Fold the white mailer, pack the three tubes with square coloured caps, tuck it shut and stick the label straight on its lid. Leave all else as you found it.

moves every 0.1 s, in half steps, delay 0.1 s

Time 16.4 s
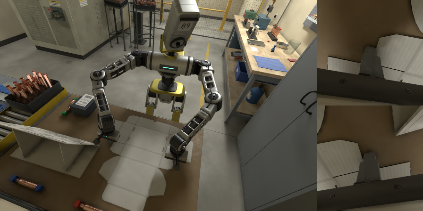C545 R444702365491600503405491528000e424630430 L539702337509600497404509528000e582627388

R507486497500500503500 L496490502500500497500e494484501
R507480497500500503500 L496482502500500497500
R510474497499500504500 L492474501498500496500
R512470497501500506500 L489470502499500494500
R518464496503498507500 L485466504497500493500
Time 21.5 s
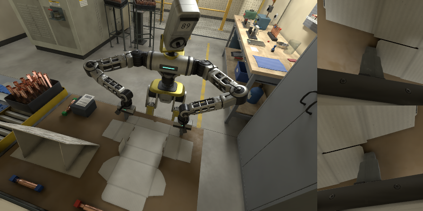C545 R460702416491600503405491528000e407629454 L554702388509600498404510528000e615618395

R506482499499500504500 L492482501500500497500
R510476497499500504500 L490474503500500497500
R511470495502498504500 L488468503498502496500
R516466494501498506500 L482466504499502494500
R520466492503500507500 L478464506497500493500
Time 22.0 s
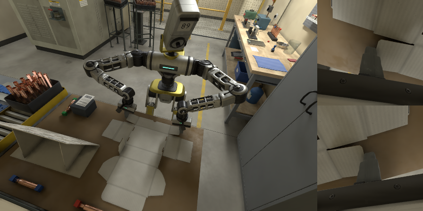C545 R460696415485599504405485528000e408628451 L553696388515599496405516528000e612615394

R526466491503500507500 L473464507497500493500
R530468489501500506500 L469468509498500496500
R534474490 L464474509e466482493
R537480490497498493500 L461478509503502507500
R541488488491498474500 L457486511509502526500
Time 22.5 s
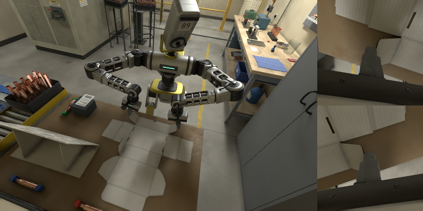C545 R467687414479598506407478528000e413624441 L546687390521598494406522527000e604610391

R542494486489498457500 L455494512511500543500
R541498488486500451500 L457498511514500549500
R543500489485500450500 L457498511513500551500
R544506487487500453500 L456506513512500548500
R544512487488500459500 L456512513512500541500
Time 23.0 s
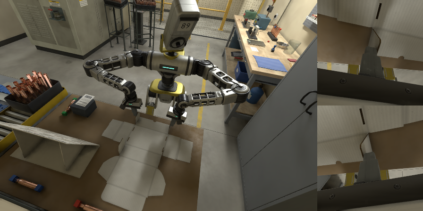C545 R478686410518598495406519528000e408627451 L535686394482598505406481527000e614615394

R541520488491500474500e497512508 L460520511509500526500e502524497
R537528490 L463528510e477514488
R530536489500500503500 L469536509498500499500
R523540492503500507500 L475540507497500493500
R515538496504500515500 L485538504494500484500
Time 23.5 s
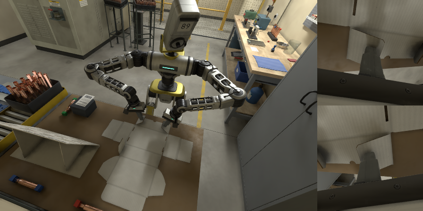C545 R488693407531595491409533527000e409631450 L525693396468594509409467527000e613622394

R508534499506500522500 L490534503493500475500
R506528499508500523500 L494528501494500478500
R504520498506500519500 L497522500496500482500
R497512500503500512500 L503512500497500488500
R492500501500500503500 L510502497498500496500
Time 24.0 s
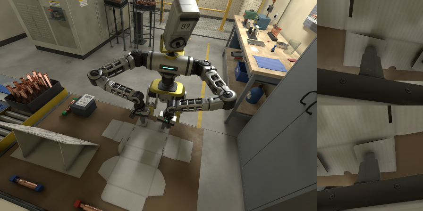C545 R490700407514599496405515528000e417634438 L523700397486599504405485528000e600623390

R482470504499500494500 L518472496503500507500
R477434505497500488500 L524436490503500512500
R468414499498500496500 L527414480500500503500e544452514
R462418488503496510500 L523414475497506490500e514444508
R475444467501472513500 L499442492495528489500e480462498
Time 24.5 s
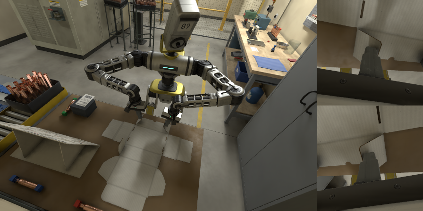C545 R484686407517598495405517527000e411629444 L528686394483599504406483528000e608617392

R493474451499448509540 L471472516496552495500e458484490
R502490445498436506540 L461488531498564496500e451496487
R504492444498434506540 L463494535497566498500e449500488
R502494445497434508540 L471504541498566499500e457500491
R500500446495434506540 L478512544498566499500
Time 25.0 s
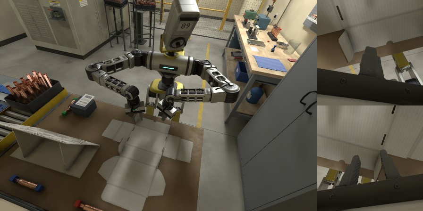C545 R482679394510599500403510477054e417624436 L521679399491599507431489572000e598612390

R499510447495434506539 L485520546498566499500
R498522452495434506500e527500473 L489524546497566498500
R496534458496434505500 L493526544497564498500
R496542465496434505500 L492530541497564500500
R496550478497434508500 L495538531498566499500
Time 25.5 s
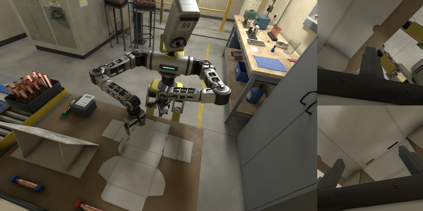C545 R482685381504600502434504425106e424624428 L518685412498600508486491599000e588615388

R498552486495438506500 L498546520497562498500
R499554492496454505500 L497550510498546499500
R500554497499472502500 L499550504500528500500e486520499
R500542500 L500542500
R499530502500496500500 L500530497499502502500
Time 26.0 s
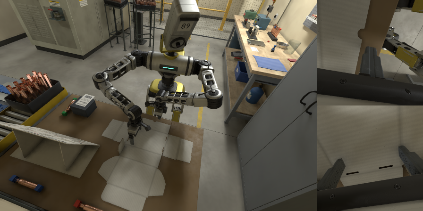C545 R481699378500600500471500404106e428631425 L517698416502600507528493596000e581621388

R499524502 L500520500
R502524504499498502500e504504498 L500514497500500500500
R503526507500496500500 L494506484
R503526510500494500500 L491502471
R502526511 L493502475
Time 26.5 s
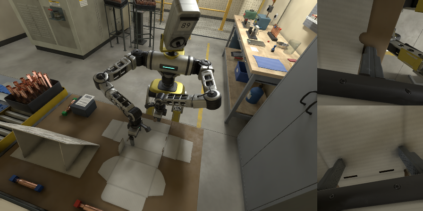C545 R481701378500600500473500404105e429632425 L516702414502600507528493596000e580624388

R502526511
hold
hold
L497498483
L497494483
L496488482490498503500
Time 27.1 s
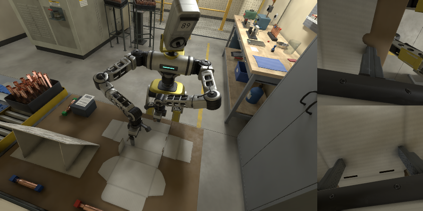C545 R481701378500600500474500403104e429632425 L516702413502600508529491595000e580624388

L494482484484498506500
L494476481481498506500
L492472480480500508500
L492468477481500506500
L491464474481498506500
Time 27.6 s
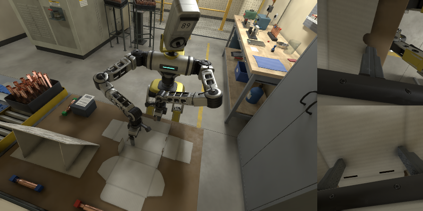C545 R481701378500600500474500403104e429632425 L516698412500600500528500596000e580620388

R500526507500500500500 L491454474484498506500
R499526504500502500500 L491452474487500505500
L487478463490500503500
L485506455494500501540
L490512466497500500540
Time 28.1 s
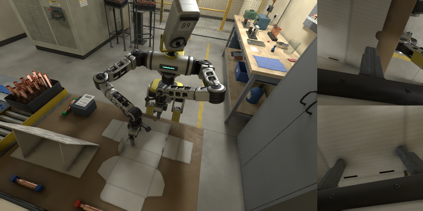C545 R481701378501600500474500403104e429632425 L514688406496599486528514595000e581613388

L498506486497500500540
L500502497499500502540
L498500499500500500540
L500500497500500500519
hold
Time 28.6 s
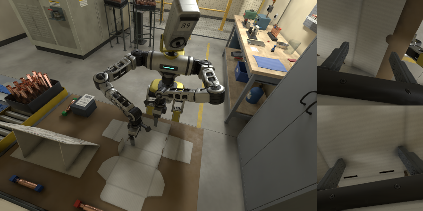C545 R481701378500600500474500403104e429632425 L513690402495599485528516595079e581614388

hold
L498508499503500500500e497496500
L500540500507500497500
L500570497510500497500
L495558487510500497500
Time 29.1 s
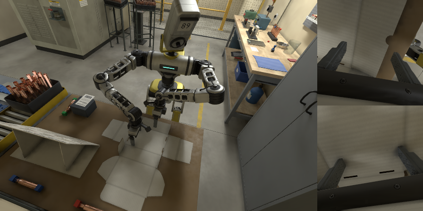C545 R481701378501600500474500403104e429632425 L513693402496599487528514595088e580616388

L492522477
L494486481499500502500
L498466489492500504500
L498456486485498504500
L494454484485500504500
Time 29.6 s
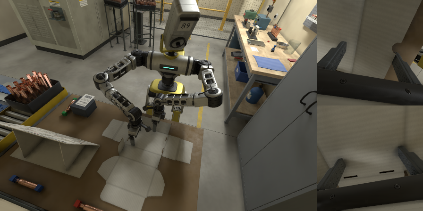C545 R481701378500600500474500403104e429632425 L512697399496599488528512595088e580619388

L492458477490500503500
L491462469
L489472460503500500500
L487482453507500497500e499488502
L486496448515498496500
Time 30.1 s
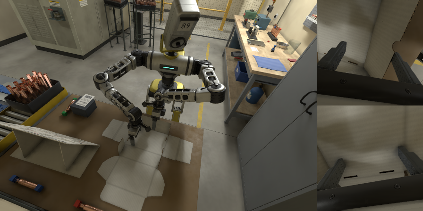C545 R481701378501600500474500403104e429632425 L511687394495598481528519594089e581613388

L486512448522498494500
R499526502499504502500 L489536460525500493500
R497526500 L493556473522500494500
L496564482512500497500
R499526502500504500500 L497562490
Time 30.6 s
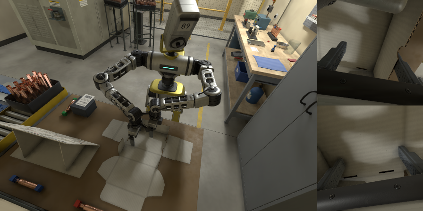C545 R481701378500600500473500404105e429632425 L508691384501600502528498596089e577619388

L499548494
L500532497
L501522496
R499522502 L500520497
R499506502 L500520497
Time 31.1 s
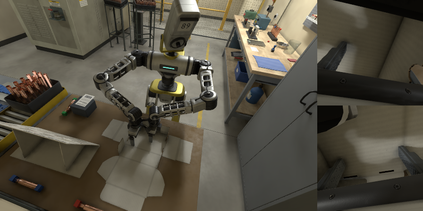C545 R481701378500600500473500404105e429632425 L507701383501600502529498596088e576625388

R498484499 L500520497504500498493
R494440491503504500500 L501520498
R488400479504502498476e498450496
R472398463506500499500e502444494
R455414446507500500500 Le494506501
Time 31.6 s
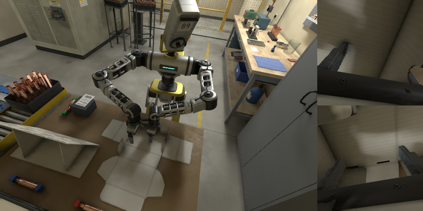C545 R480689376501600502472502404101e428627425 L507701382500600501528499596083e575625388

R437444430508500499500
R427474423507500497500
R440528440507500497500
R461568462506500499500
R481558482
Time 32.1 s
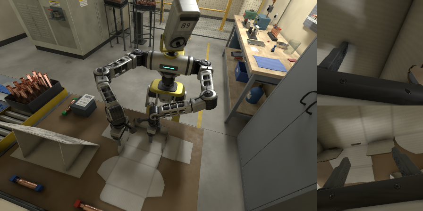C545 R465678360503600509472509404082e434621421 L507701382500600501528499596083e575624388

R495524494
hold
hold
hold
hold
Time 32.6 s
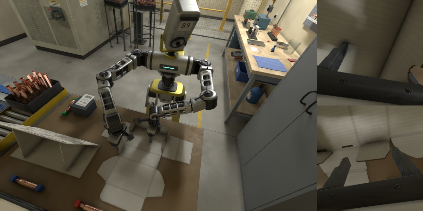C545 R462685358502600509472510404082e436625420 L507701382500600501528499596083e575624388

R498504496
R499506494
hold
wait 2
R495542496501502498500
R492576497501504498500
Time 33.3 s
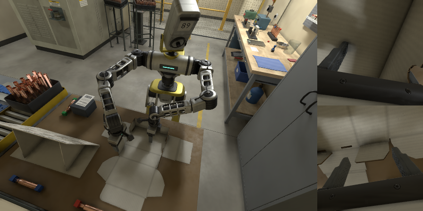C545 R462686357502600509472510404082e436625419 L507701382500600501528499596083e575624388

R496554502
R503504507
R505474511503500500500
R504466515507500497500
R506464522510500497500
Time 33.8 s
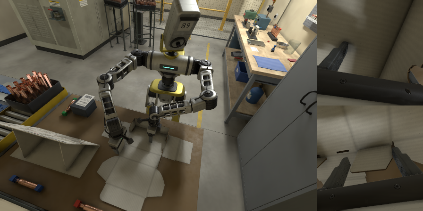C545 R462694358503599510470510405083e436629420 L507701382500600501528499596083e575624388

R509464529511500498500
R512468535e482482512
R512474541507500497500e476480512
R515480548
R515488550506498499500
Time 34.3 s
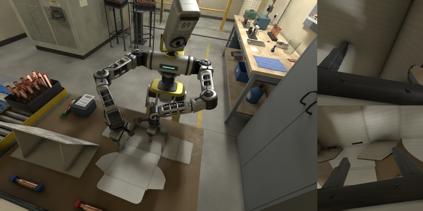C545 R464683364504599514470514406084e431624423 L507701382500600501529499596083e575624388

R515496550500498500500
R517504552496500502500
R515512550492500504500
R515518548490500503500
R511522543492500501500
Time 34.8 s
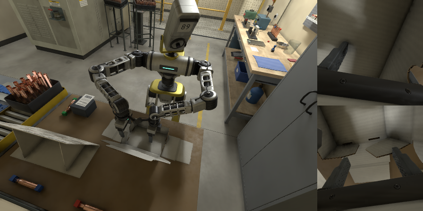C545 R468679376502600509470509405082e422622430 L507701382500600501529499596083e575625388

R509522536494500501500
R507524525497500500500
R506524516499500502500
R503524507
R502524501504500498480
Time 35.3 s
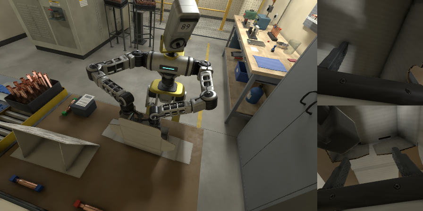C545 R471683385499600498470498405081e418623435 L507701382500600501529499596083e575625388

R503526502
R500526497502500501500
hold
hold
L503476507
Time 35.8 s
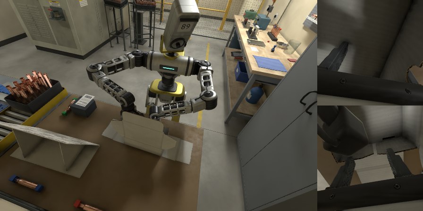C545 R471684387500600501470501404062e418624435 L507701382500600501529499596082e575625388

L504430508
L505396504
L513394499503498500500e523440502
L539412486501490498500e546444504
L569436473501478498460e568462505
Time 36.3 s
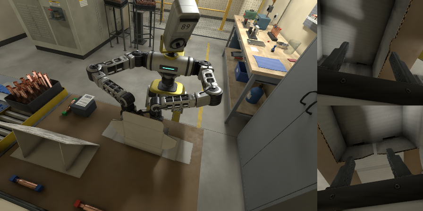C545 R471684387500600501471501404062e418624434 L509682383501600503528497596080e579615388

L588468460498458499460e583478508
L595492453497440498460e585486512
L597504451497430498460
L596504448497428498500
L597506447496428495500
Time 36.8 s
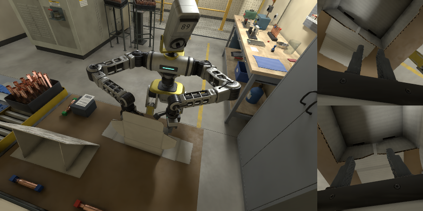C545 R471684387500600501471501404062e418624434 L532673374501600500485500599011e601609391

L596510448496430495500
L594522452497430498500e555502522
L591538452497430498500
L583552453495428496500
L574568459495432496500
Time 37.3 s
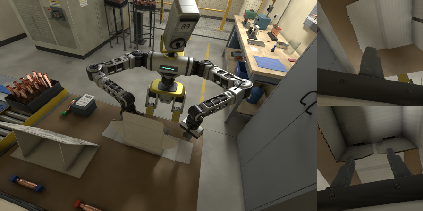C545 R471684387500600501471501404062e418624434 L558678360504600498426504567000e617610397

L550586472497446498500
L523598485497464498500
L505580494498482499500e487528491
L497552498
L484522501
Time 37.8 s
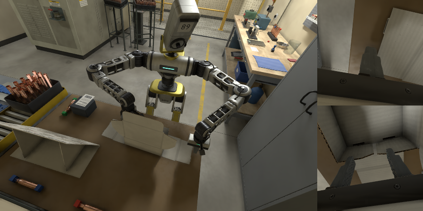C545 R471684387500600501471501404062e418624434 L570699355507600498405507530000e620620397

L477508505
L479502505
L489502502
hold
hold
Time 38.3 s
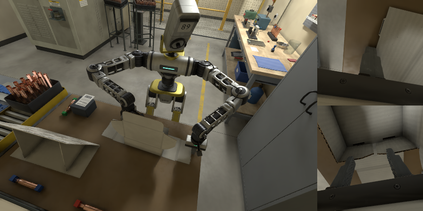C545 R471684387500600501471501404062e418624434 L567702355507600497405508529000e617621396

L490500500502500504500
L492496501503500507500
L492490501506502516500
L492484501509502526500
L489480502512500538500
L486474502515500548500
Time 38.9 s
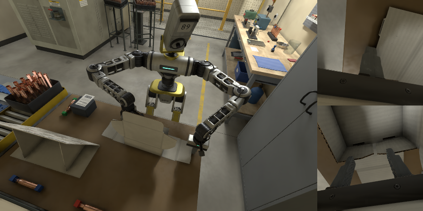C545 R471684387500600501471501404062e418624434 L567700355498600500404498529000e621621398

L480470503518502554500
L474468506518502557500
L465470507516502553500
L459472510515502548500e509522509
L451484514510500534500e500514500
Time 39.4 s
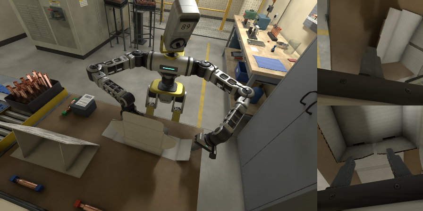C545 R471684387500600501471501404062e418624434 L564692356457589513415455526000e631628405

L447500516508500520500
L445522515
L448538514
L461504509498500496500
L466474510497500490500
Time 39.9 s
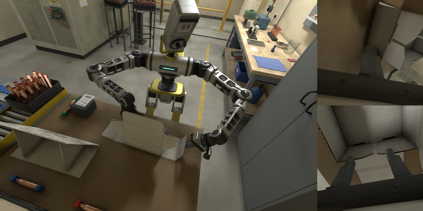C545 R471684386500600501471501404062e418624434 L553691359439577519426436523000e629631404

L466458510497500488500
L464456509497500488525
L460462511497502490500
L452470512499502494540e477474484
L437476516500500500535
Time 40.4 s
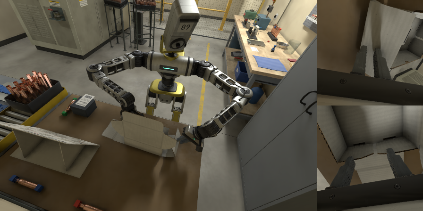C545 R471684386500600501471501404062e418624434 L543682363447583516420445525025e625625401

L427484519500500503534
L430502519501500498500
L440520516497500490488
L455530512493500473500
L471534506487500456494e419456472
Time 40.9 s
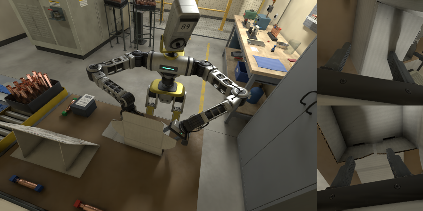C545 R471684386500600501471501404062e418624434 L526680368449585515419447525062e615622395

L484538501484500447500
L497540498483500448500
L503540492472498457500
L508540486459498471496
L509538484458498490500
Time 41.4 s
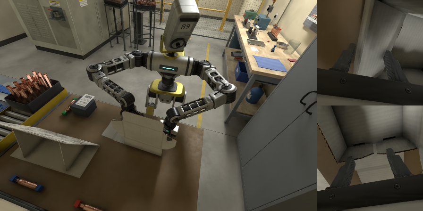C545 R471683386500600501471501404062e418624434 L522689369489599498405490530056e593612389

L511534485463498503491e500486503
R498520496 L511530485467498508500
R498518496497500500504 L505522486471500509492
R498516496 L507516487481500506500
R497514498 L509510491488500503470
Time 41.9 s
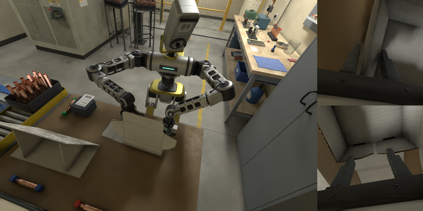C545 R472683386500600501471501404063e418624434 L524697366489593465405500530037e592609390

R497512500 L507506493
hold
hold
hold
hold
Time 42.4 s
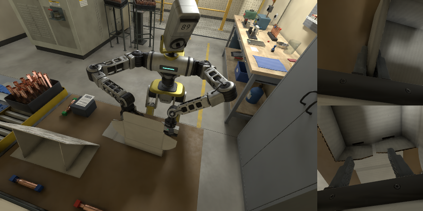C545 R471683386500600501471501404066e418624435 L526697365487591460405500530012e594610390

L494506498
L493514500
L494524501
L494532501
L494538501
